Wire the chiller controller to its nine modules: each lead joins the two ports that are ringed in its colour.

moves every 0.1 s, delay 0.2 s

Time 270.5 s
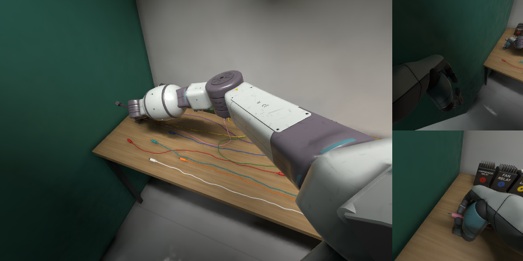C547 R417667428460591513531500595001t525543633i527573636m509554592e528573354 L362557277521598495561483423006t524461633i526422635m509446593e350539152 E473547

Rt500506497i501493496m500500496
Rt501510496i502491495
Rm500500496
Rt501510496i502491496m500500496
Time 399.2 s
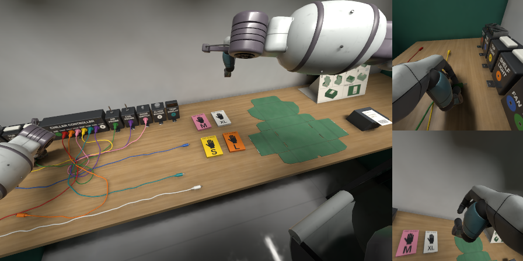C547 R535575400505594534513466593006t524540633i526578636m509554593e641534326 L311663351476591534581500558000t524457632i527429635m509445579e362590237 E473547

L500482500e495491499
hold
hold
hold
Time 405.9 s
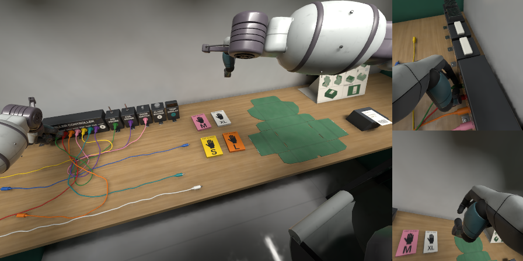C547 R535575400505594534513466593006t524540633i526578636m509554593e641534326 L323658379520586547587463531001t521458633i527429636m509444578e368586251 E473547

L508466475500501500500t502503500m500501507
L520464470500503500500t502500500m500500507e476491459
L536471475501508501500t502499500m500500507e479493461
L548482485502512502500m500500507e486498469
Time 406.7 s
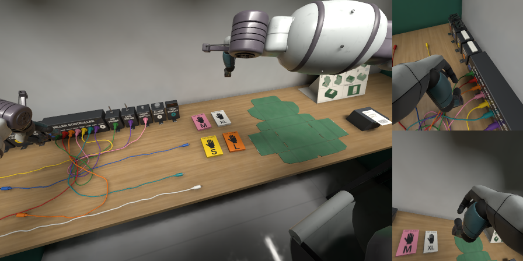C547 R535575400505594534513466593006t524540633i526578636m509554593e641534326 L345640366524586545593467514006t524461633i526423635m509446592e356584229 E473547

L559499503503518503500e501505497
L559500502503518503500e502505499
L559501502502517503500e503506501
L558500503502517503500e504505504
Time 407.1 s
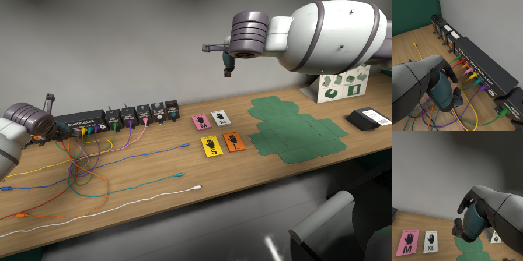C547 R535575400505594534513466593006t524540633i526578636m509554593e641534326 L372640367531586541595473486006t524461633i526423635m509446593e357586228 E473547

L558500503503518503500e504506506
L558500502503518503500e505506507
L558500502503517503500e506506510
L558498503503517504500e507505513
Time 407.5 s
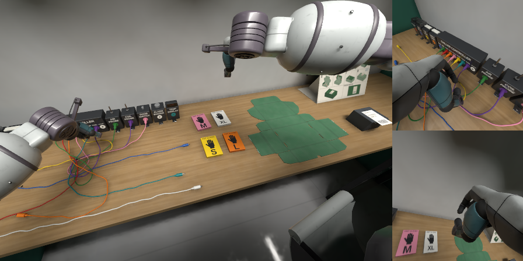C547 R535575400505594534513466593006t524540633i526578636m509554593e641534326 L393640367535586536591478465006t524461633i526423635m509446593e358589230 E473547

L558501502502517504500e508506514
L558500502502517503500e509506516
L558499503503517503500e510505517
L558500502503518503500e511505519
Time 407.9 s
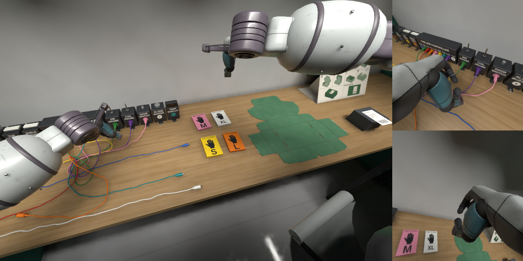C547 R535575399505594534513466593006t524540633i526578636m509554593e641534326 L417640368538587531581484444006t524461633i526423635m509446593e362591236 E473547

L558500502503518504500e513505521
L559500502502517504500e514505522
L559501503502517503500e516504524
L558500503503517503500e517503525
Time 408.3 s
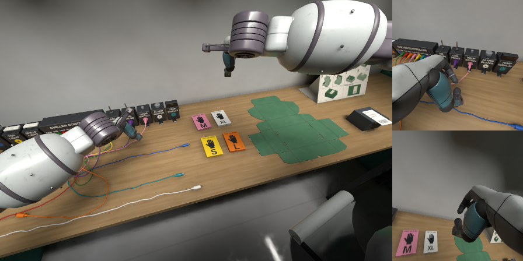C547 R535575399505594534513466593006t524540633i526578636m509554593e641534326 L441640369540589524565491425006t524461633i526423635m509446593e367593245 E473547

L557503502503517503500e518504525
L555505502502516503500e519505525
L548514503502513503500e520508522
L540523503502510502500
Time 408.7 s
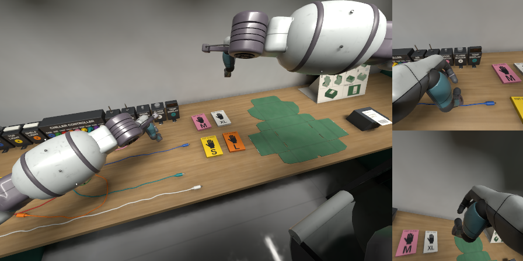C547 R535575399505594534513466593006t524540633i526578636m509554593e641534326 L468641370540590517544497410006t524461633i526423635m509446593e374594255 E473547

L528533503501507501500
L516537503
L508533502e510516498
L504525501e507511498
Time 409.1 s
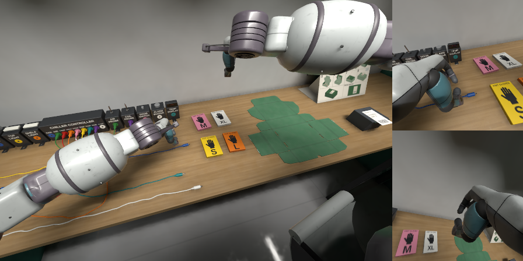C547 R535575399505594534513466593006t524540633i526578636m509554593e641534326 L480651371539591514534500406006t524461633i526423635m509446593e382601260 E473547

L501512501e503505499
hold
L500500500
hold
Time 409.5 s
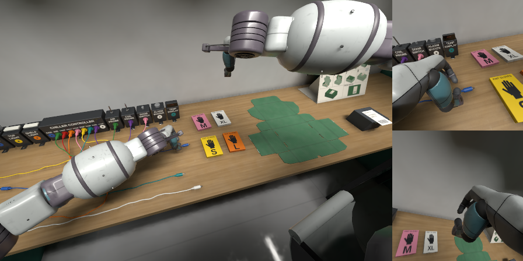C547 R535575399505594534513466593006t524540633i526578636m509554593e641534326 L482659371540591514534500406006t524461633i526423635m509446593e384604259 E473547

L501501500
L503502501500501500500
L507504501500502500500
L512507502500502500500
L515509503500503500500
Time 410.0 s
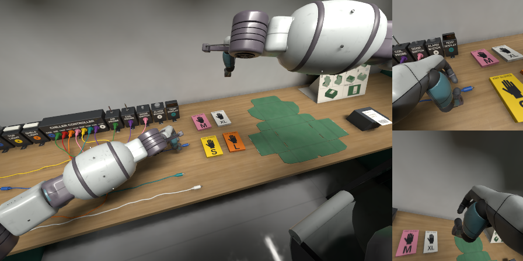C547 R535575399505594534513466593006t524540633i526578636m509554593e641534326 L483660371540591514533500406006t524461633i526423635m509446593e384604260 E473547

L514511503500503500500
L510511502
L506511501500501500500e505503502
L501510501e502502500
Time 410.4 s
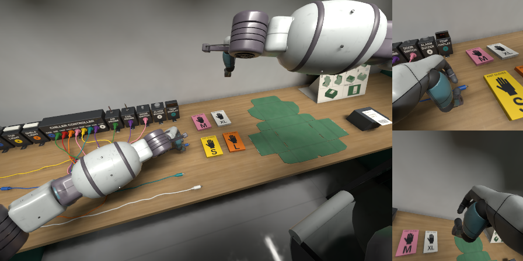C547 R535575399505594534513466593006t524540633i526578636m509554593e641534326 L488664372540591512529500404006t524461633i526423635m509446593e388607262 E473547

L499507500e501501499
L500507499e501503498
hold
Lt500500501
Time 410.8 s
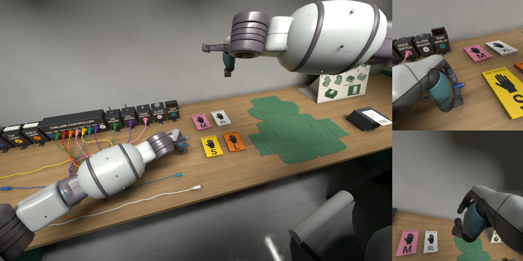C547 R535575400505594534513466593006t524540633i526578636m509554593e641534326 L489667373540591512529500404006t524461632i526423635m509446593e389607262 E473547

hold
hold
Lt500498501i501503500
Lt500496501i501505500
hold
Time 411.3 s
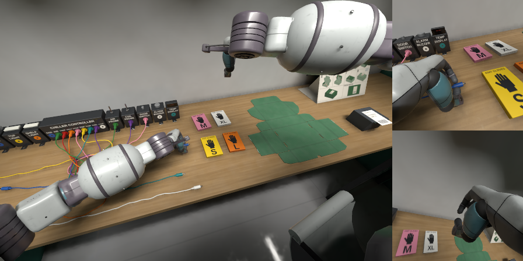C547 R535575400505594534513466593006t524540633i526578636m509554593e641534327 L489667373541591512529500404005t524460632i526423635m509446593e389607262 E473547

Li500505500
Lt499501500i500501500
Lt500497498i501505497m500500497
Lt500492496i501508495m500501496
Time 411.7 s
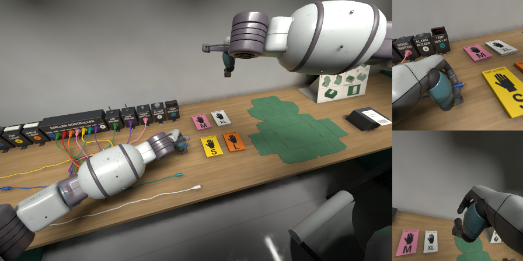C547 R535575400505594534513466593006t524540633i526578636m509554593e641534327 L489667373541591512529500404001t525458633i527427636m509446593e389607262 E473547

Lt501490496i502509495
Lt501490496i502509496m500500496
Lm500500496
Lm500500496
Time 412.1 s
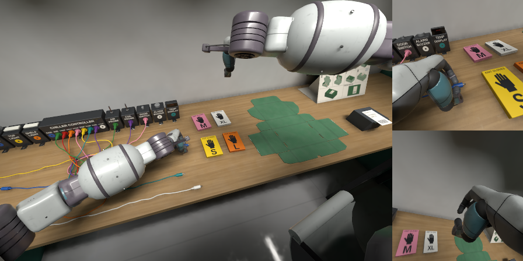C547 R535575400505594534513466593006t524540633i526578636m509554593e641534327 L489668373540591512529500404000t525457632i528429634m509447588e389607262 E473547

Lt501490496m500500496
Lm500500496
hold
L499499501m500500497
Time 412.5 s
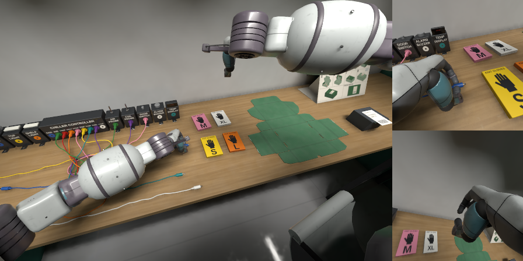C547 R535575400505594534513466593006t524540633i526578636m509554593e641534327 L489668373540591512529500404000t525457632i528429634m509446582e389607262 E473547

L499495501
L500488501t501492497i501507497m500499498
L500480500t500495498i500504498m500499498
L500474499t500496499i500503499m500498498e494488504
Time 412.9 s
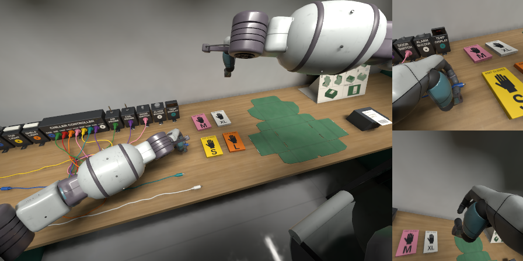C547 R535575399505594534513466593006t524540633i526578636m509554593e641534326 L489665373540591512529500404000t525456632i528429635m509446580e389607262 E473547

L500471500e493485506
L500477500e495488505
L501488500e498494503
Le499498501
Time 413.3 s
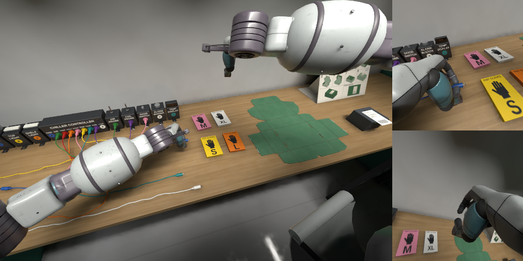C547 R535575400505594534513466593006t524540633i526578636m509554593e641534326 L489655372540591512529500404000t524457633i527428635m509444578e386602264 E473547

hold
hold
L491493499500498499500
L480485498500494499500
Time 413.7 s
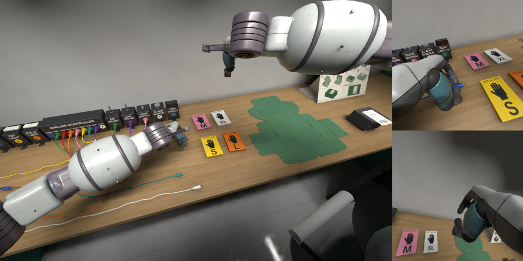C547 R535575399505594534513466593006t524540633i526578636m509554593e641534326 L489654372540591512529500404000t524457633i527428635m509444578e386601264 E473547

L466475496499491498500e481489486
L458469495498489497500t502494498i501505498e476484484
L453465495498487497500e474482482
L453466494498487497500t502493497i501506497e476483482
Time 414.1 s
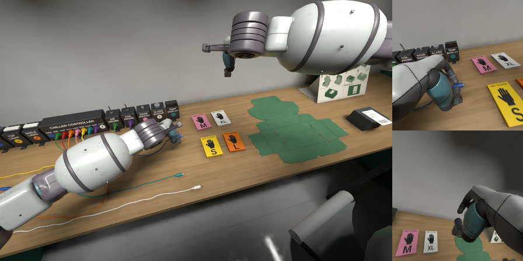C547 R535575400505594534513466593006t524540633i526578636m509554593e641534326 L477645371541590516540498408000t524456633i527428635m509444578e379598259 E473547

L453465495498487497500t501493497i501508497e477482482
L453465495497487497500t501492496i501509496e479481483
L454466494497487497500t501490496e480482484
L453465495498487498500t502489495i502510495e481481484
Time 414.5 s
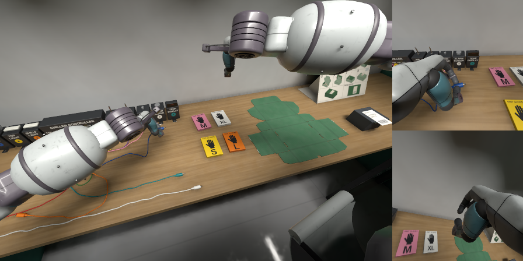C547 R535575400505594534513466593006t524540633i526578636m509554593e641534326 L458631369542588521556493417000t525456633i527429635m509444578e370591251 E473547

L453466495498487498500e482481483
L452467495498487497500i502511495e483481483
L450472494498487497500t502491496i501509496e484483481
L448476494498487497500t501492496i500508496e484485480
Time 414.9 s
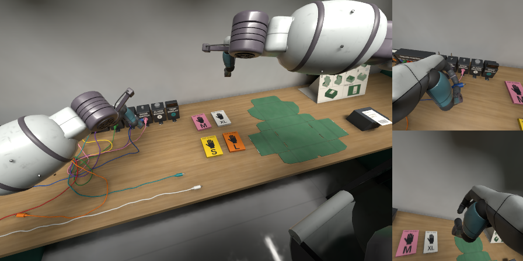C547 R535575400505594534513466593006t524540633i526578636m509554593e641534326 L438617367541587527570489430000t525456633i528429635m509444578e362583244 E473547

L446478494498486497500t501493497i500507497e486485479
L445485493498486497500t501495498i500505498e487488478
L443488494499486497500e488490477
L442495493499486497500e489493477
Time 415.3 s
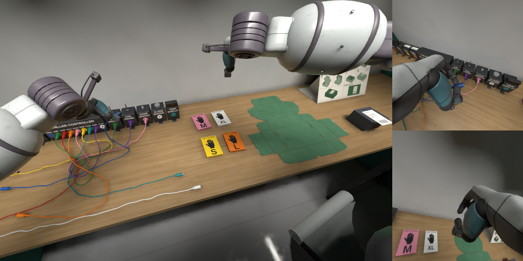C547 R535575400505594534513466593006t524540633i526578636m509554593e641534326 L416608365540586533582483445000t525456633i527429636m509444578e356577235 E473547

L443500494499487497500e490495477
L443506494499487497500e492497478
L444513494500487498500e494500478
L445517493500487498500e495502479
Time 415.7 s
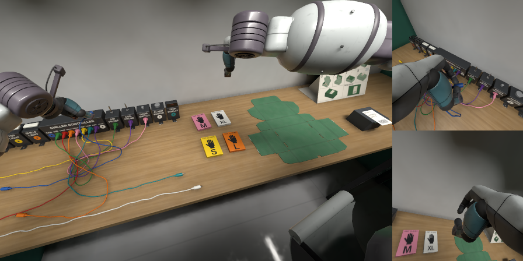C547 R535575399505594534513466593006t524540633i526578636m509554593e641534326 L392607362537584539590478461000t525456633i527429636m509444578e352575226 E473547

L447522493500488498500t501494497e496504481
L448526494500489498500e497506482
L450529495501490498500e499507484
L451531494501490498500e500507486
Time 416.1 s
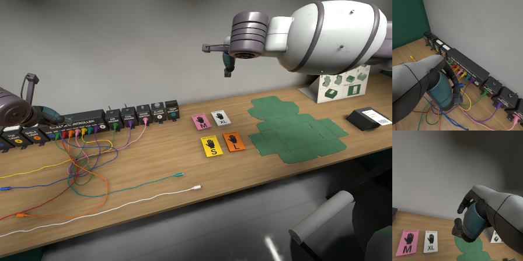C547 R535575399505594534513466593006t524540633i526578636m509554593e641534326 L370616360533583544594475477000t525456633i527429636m509444578e350576218 E473547

L452532494501490498500t501493497i501506496e500508488
L453533494501490499500t501492497i501507496e501508491
L452533494501490499500t502491496i502508495e501509493
L452532495501490498500t502490495i502509495e502508496
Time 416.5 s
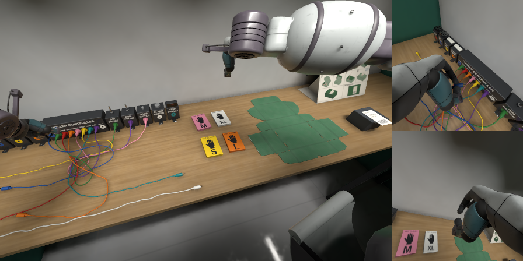C547 R535575400505594534513466593006t524540633i526578636m509554593e641534326 L350629358529582549595472490000t525456633i527429635m509444578e350580213 E473547

L453534495501490498500t502489495i502510495e503510499
L455533497500489498500e505510504
L461536502498488497500e507512516
L468537510496486496500t502489495e511513530
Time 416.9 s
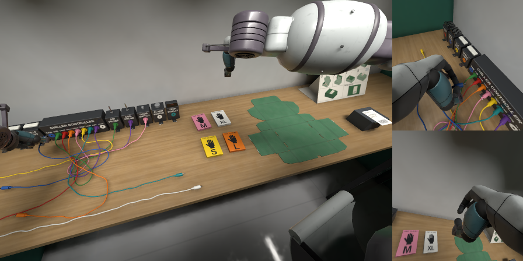C547 R535575400505594534513466593006t524540633i526578636m509554593e641534326 L328644356524581554595468505000t525456633i527429635m509444578e352583212 E473547

L480537520493485495500e517513546
L489531527491485495500e522509557
L496519526492488496500
L498507521494491498500
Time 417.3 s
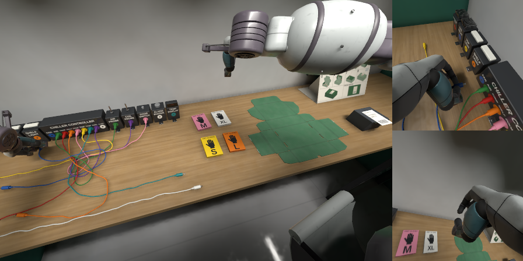C547 R535575400505594534513466593006t524540633i526578636m509554593e641534327 L320657362521583552590463524000t525456633i527429635m509444578e358588229 E473547

L499499513
L499499508
L499500503t501492497i501507497
L500500503t501495498i501505498
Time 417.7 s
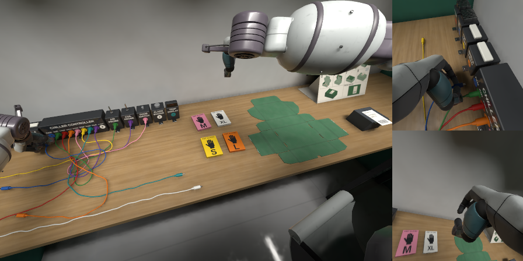C547 R535575400505594534513466593006t524540633i526578636m509554593e641534327 L318659368519585549587462533000t525456633i527429635m509444578e362588240 E473547

hold
hold
L500499501
hold
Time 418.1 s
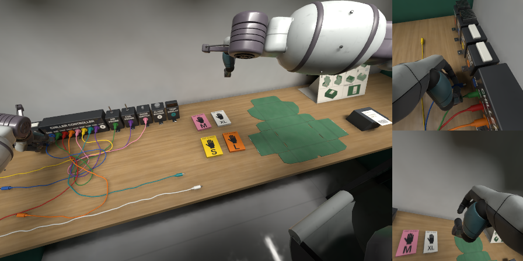C547 R535575400505594534513466593006t524540633i526578636m509554593e641534326 L319659369519585549587462533000t525456633i527429636m509444578e363588241 E473547

hold
hold
L499499507499500500500
L498498514498500500500
L498498515
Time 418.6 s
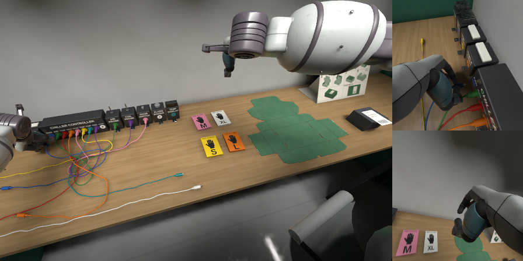C547 R535575400505594534513466593006t524540633i526578636m509554593e641534327 L318659370519586548587463533000t525456633i527429636m509444578e363588242 E473547

L498500511
L497500507
L498499505
L499500503
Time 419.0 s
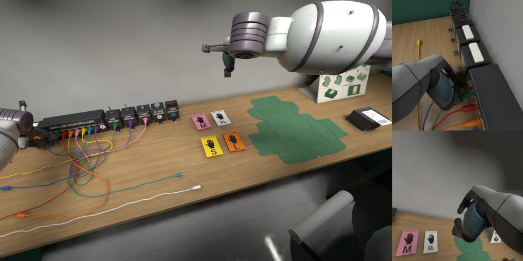C547 R535575400505594534513466593006t524540633i526578636m509554593e641534326 L317658374519586547587463533000t525456633i527429636m509444578e366587249 E473547

hold
Lt502494497
Lt502493497i501507497
Lt502490495i501510495m500500501
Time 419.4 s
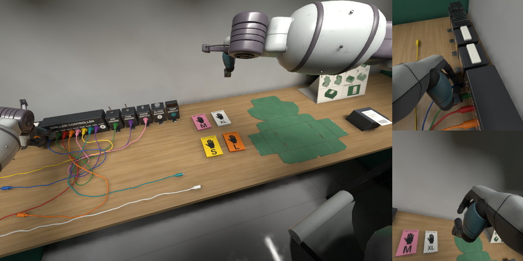C547 R535575400505594534513466593006t524540633i526578636m509554593e641534327 L317658376519586547587463533000t524456633i527429636m509444578e367587250 E473547

Lt503483491i503516491m500501502
L500500502t504475485i505523485
L499500503t505473483i506524483
L499500504i506525483m500499499
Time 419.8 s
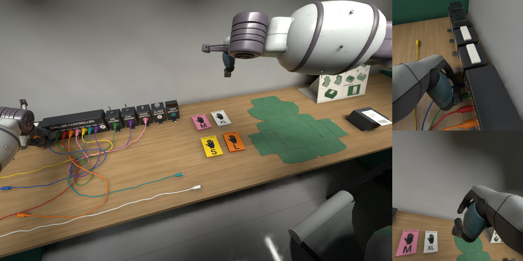C547 R535575400505594534513466593006t524540633i526578636m509554593e641534327 L317658376518586547587463533000t524456633i527430636m509445580e367587250 E473547

L499500504
hold
hold
hold
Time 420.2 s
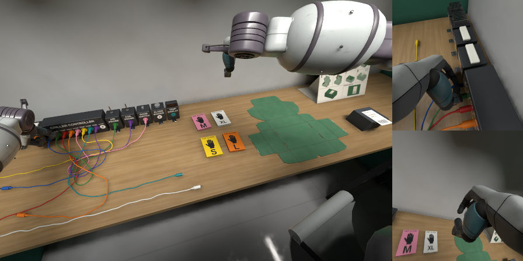C547 R535575400505594534513466593006t524540633i526578636m509554593e641534327 L317658377518586547587463533000t524455633i527429636m509444579e367587251 E473547

L498500505
L497500507
L497500509
L498501510
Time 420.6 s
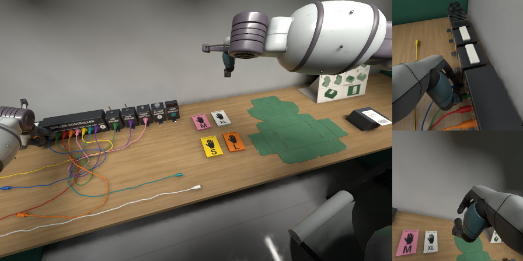C547 R535575400505594534513466593006t524540633i526578636m509554593e641534327 L316658377518586547587463533000t523455633i527429636m509444579e368586253 E473547

L498500509
L497499507t506474484
L497500507
hold
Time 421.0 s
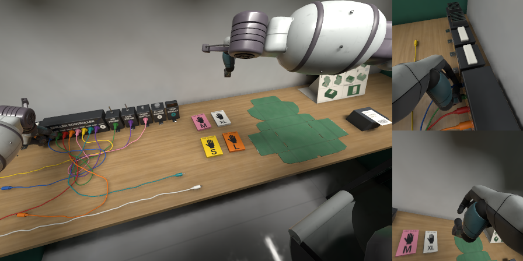C547 R535575400505594534513466593006t524540633i526578636m509554593e641534327 L316658379518586547587463534000t522455633i527429636m509444579e369586255 E473547

L498500507
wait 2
L499500503t503486493i503514492
L500500500t501500500i500501500
Lt500501500i500499500
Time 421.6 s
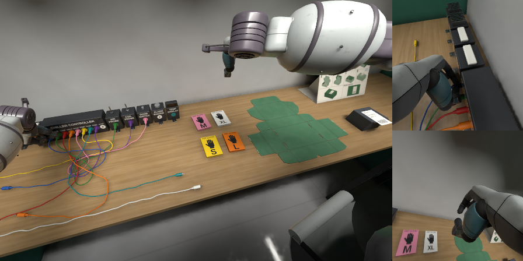C547 R535575400505594534513466593006t524540633i526578636m509554593e641534327 L316658379518586548587463534000t522455633i527429636m509444579e369586254 E473547

L500500500t500501500
L500497499t500501500i500499500
L499492495i500499500
L499483489t500505499i499495499m500500501e487492485
